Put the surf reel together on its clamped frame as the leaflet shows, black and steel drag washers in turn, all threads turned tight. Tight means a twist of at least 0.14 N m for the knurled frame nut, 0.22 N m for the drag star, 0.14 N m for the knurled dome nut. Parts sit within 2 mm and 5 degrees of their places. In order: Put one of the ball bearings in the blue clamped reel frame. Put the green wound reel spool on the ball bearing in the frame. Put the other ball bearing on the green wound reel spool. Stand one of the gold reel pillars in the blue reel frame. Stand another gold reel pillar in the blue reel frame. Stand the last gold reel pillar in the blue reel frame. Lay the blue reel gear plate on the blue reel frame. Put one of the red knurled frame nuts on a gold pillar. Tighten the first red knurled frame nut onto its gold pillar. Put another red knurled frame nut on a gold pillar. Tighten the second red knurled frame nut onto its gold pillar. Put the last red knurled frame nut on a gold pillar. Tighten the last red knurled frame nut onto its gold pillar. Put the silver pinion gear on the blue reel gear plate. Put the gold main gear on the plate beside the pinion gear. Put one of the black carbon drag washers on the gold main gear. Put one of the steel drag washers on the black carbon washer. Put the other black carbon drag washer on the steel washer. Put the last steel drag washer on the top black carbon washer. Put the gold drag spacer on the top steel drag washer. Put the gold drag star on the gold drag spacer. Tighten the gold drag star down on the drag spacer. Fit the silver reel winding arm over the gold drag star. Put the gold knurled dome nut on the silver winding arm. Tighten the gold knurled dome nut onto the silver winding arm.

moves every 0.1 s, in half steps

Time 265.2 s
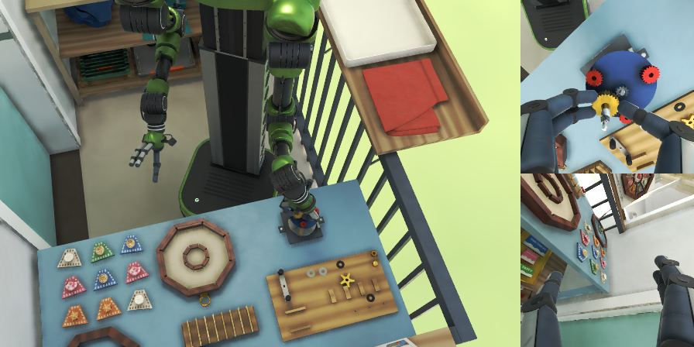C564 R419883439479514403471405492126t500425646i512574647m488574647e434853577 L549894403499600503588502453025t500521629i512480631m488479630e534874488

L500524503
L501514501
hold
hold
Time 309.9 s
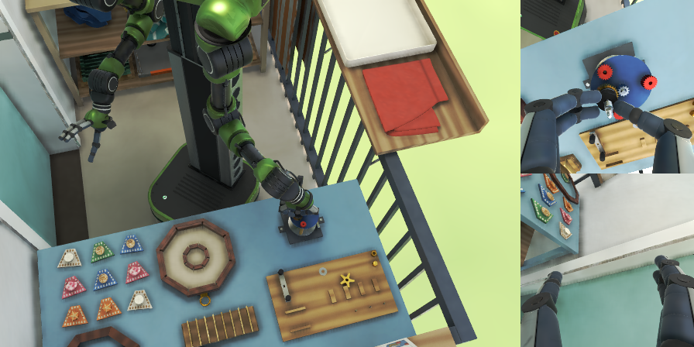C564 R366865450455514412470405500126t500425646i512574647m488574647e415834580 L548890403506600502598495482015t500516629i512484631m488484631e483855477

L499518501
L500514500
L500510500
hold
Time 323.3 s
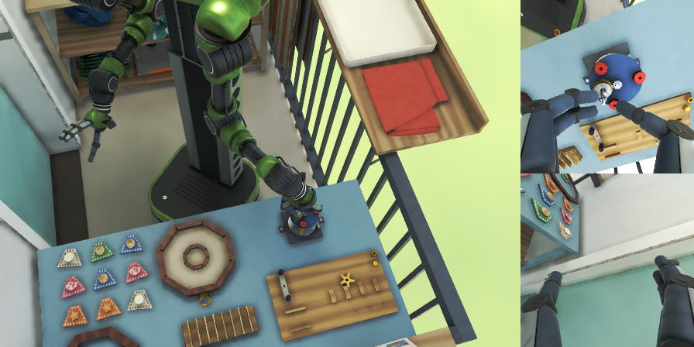C564 R366865450455514412470405500126t500425646i512574647m488574647e415834580 L551882403505600500598495482021t500520630i512481631m488481631e485856473

L600474462501508501500
L619508454500508503500
L627528451500508503500
L627540451499508501500
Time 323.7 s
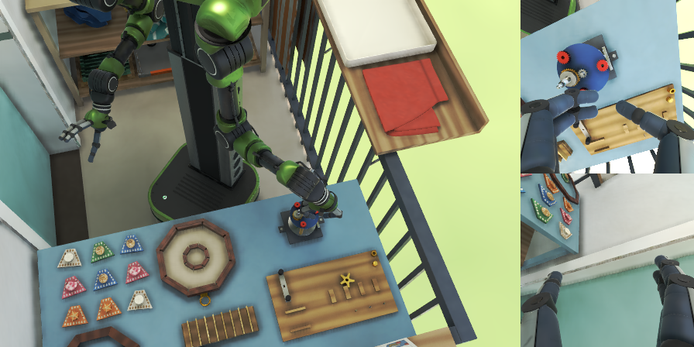C564 R366865450455514412470405500126t500425646i512574647m488574647e415834580 L567880396503600500597497478021t500520630i512481631m488481631e495855460

L626544453499510501500
L626548453499510501500
L624550451499510501500
L624552451500508500500
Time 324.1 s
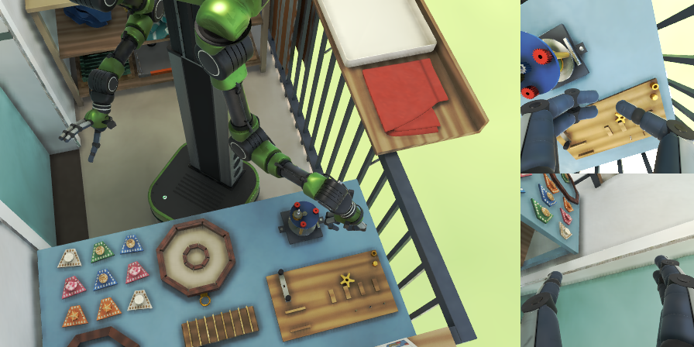C564 R366865450455514412470405500126t500425646i512574647m488574647e416834580 L587887388502600500596499472021t500520630i512481631m488481631e508852450

L624554451500508500500
L623558453500508500500
L616564454499510501500
L599574461
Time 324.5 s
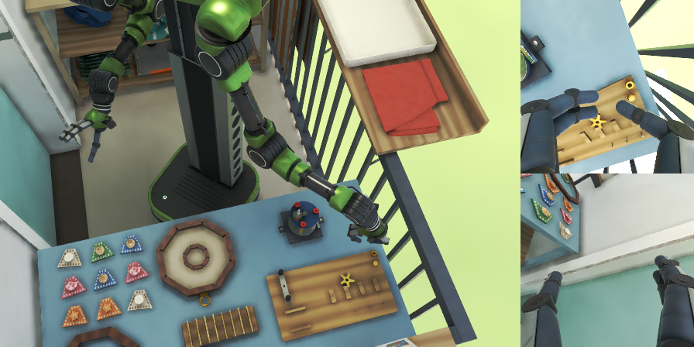C564 R366865450455514412470405500126t500425646i512574647m488574647e416834580 L607896381500600501595500468021t500520630i512481631m488481631e523845440

L577584470497508500500
L547580481
L522568491
L507546495
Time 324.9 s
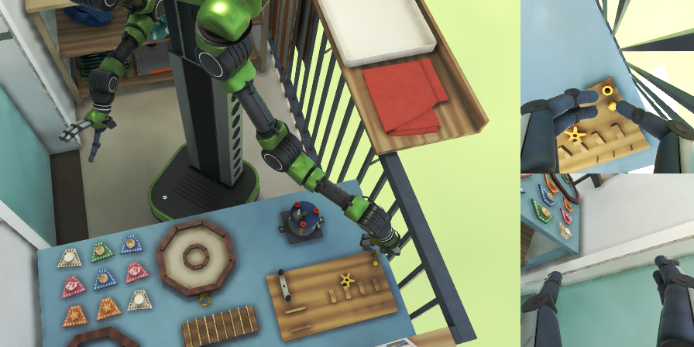C564 R366865450455514412470405500126t500425646i512574647m488574647e416834580 L617908377499600500594501465021t500520630i512481631m488481631e533839434

L500530500
hold
hold
hold
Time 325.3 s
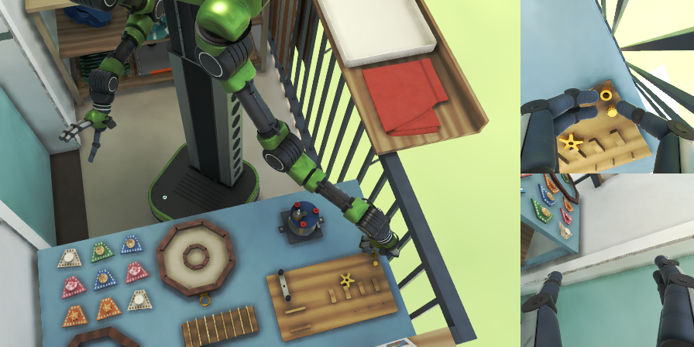C564 R366865450455514412470405500126t500425646i512574647m488574647e415834580 L617911377500600500594500465021t500520630i512481631m488481631e533838434

hold
hold
L499518499
L500536500
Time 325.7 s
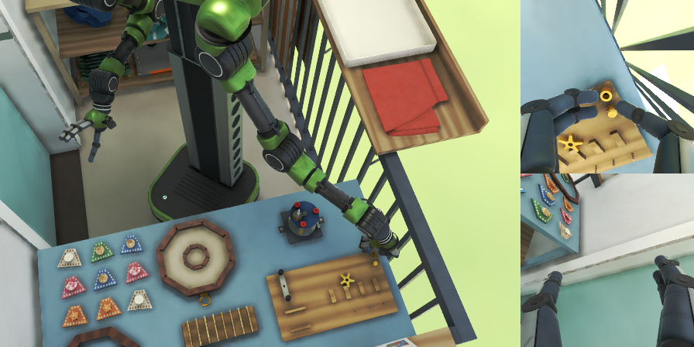C564 R366865450455514412470405500126t500425646i512574647m488574647e415834580 L617912376500600500594500465021t500520630i512481631m488481631e533838434

L500546500
L500544500
L499530501
hold
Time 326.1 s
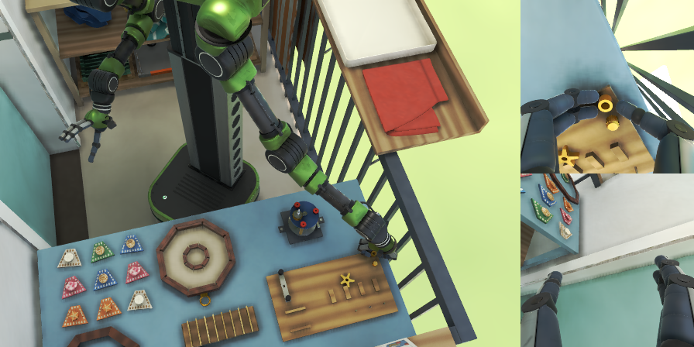C564 R366865450455514412470405500126t500425646i512574647m488574647e415834580 L617919376500600500594500465021t500520630i512481631m488481631e535836432

hold
hold
hold
L500502500t500494500i500505500m500505500
hold
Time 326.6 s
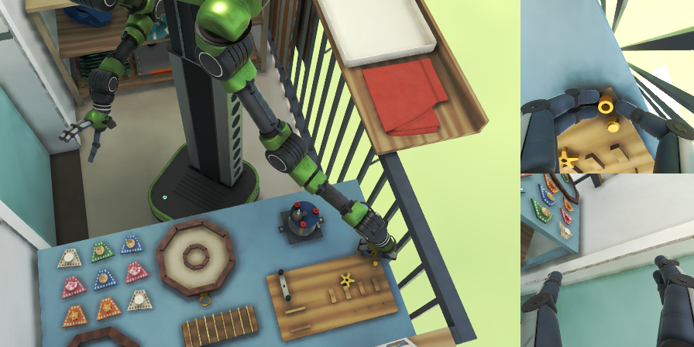C564 R366865450455514412470405500126t500425646i512574647m488574647e415834580 L617919376500600500594500465017t500517630i512483631m488483631e535836432

Li500505500m500505500
Lt500494500i500505500m500505500
Lt500497500i500505500m500505500
Lt500500499i500500499m500506499
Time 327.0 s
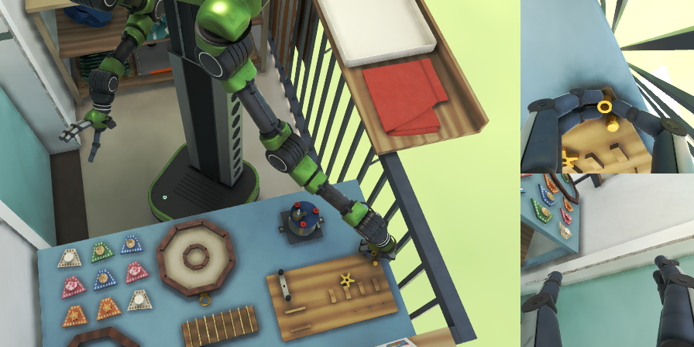C564 R366865450455514412470405500126t500425646i512574647m488574647e415834580 L617919376500600500594500465009t500513631i512486632m488488631e535836432

Lt500498498i500502498m500501499
Lt500495497i500504498m500501498
Lt500495498i500503499m500500499
Lt500496498
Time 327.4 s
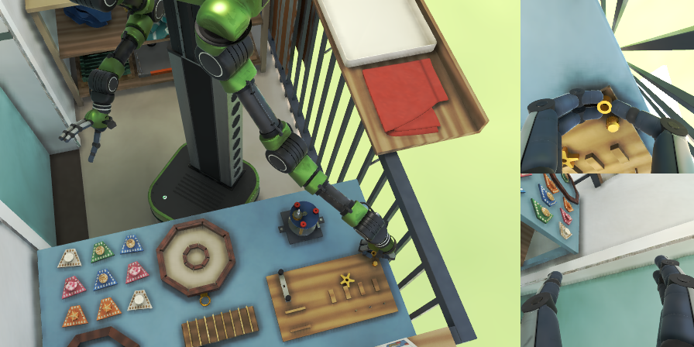C564 R366865450455514412470405500126t500425646i512574647m488574647e415834580 L617919376500600500594500465008t500513629i512486631m488488631e535836432

hold
Li500503498m500502499
hold
hold
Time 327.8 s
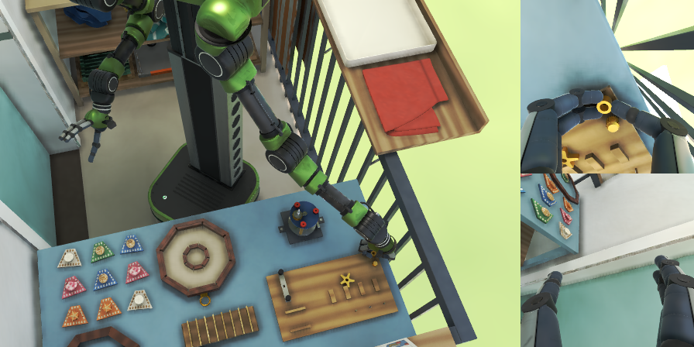C564 R366865450455514412470405500126t500425646i512574647m488574647e415834580 L617919376500600500594500465008t500512629i512486631m488488631e535836432

L497480500
L490460505i500504498
L465438514501500501500
L432430527
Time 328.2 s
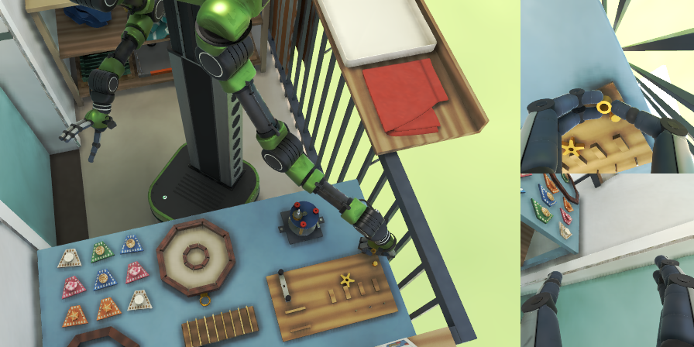C564 R366865450455514412470405500126t500425646i512574647m488574647e415834580 L615913377500600500594500465008t500512629i512486631m488488631e532839434

L402426538503502503500
L386426544m500503498
L379426549502502504500
L375428550
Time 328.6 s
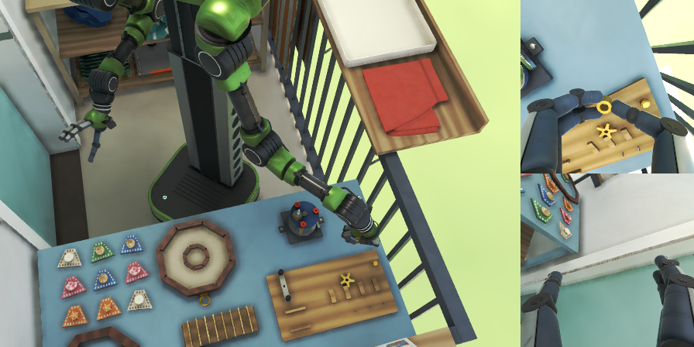C564 R366865450455514412470405500126t500425646i512574647m488574647e415834580 L598901384499600501593501464008t500512629i512486631m488488630e517849444

L375430550503500506500
L373432552503500506500
L373432552
L373432552502502507500
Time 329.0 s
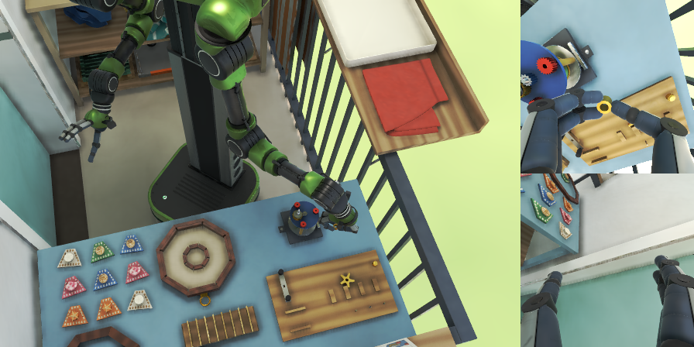C564 R366865450455514412470405500126t500425646i512574647m488574647e415834580 L578890392498600501593503464008t500512629i512486631m488488630e504854454

L373432549
L375434550502502507500
L376440549
L383450547503500506500
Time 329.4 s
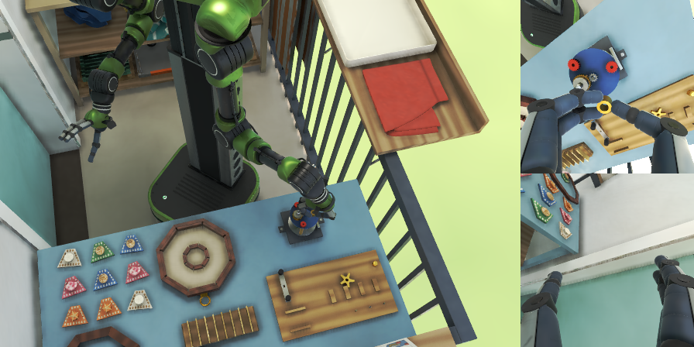C564 R366865450455514412470405500126t500425646i512574647m488574647e415834580 L558879399496600502593505463008t500512629i512486631m488488630e493856463

L412478536
L444504522
L474518511
L490518505
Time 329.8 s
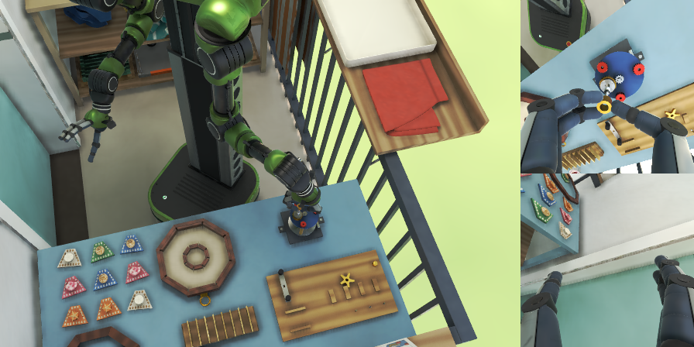C564 R366865450455514412470405500126t500425646i512574647m488574647e415834580 L549879403494600503593506463008t500512629i512486631m488488630e487856470

L496512502
hold
hold
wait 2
L500506500
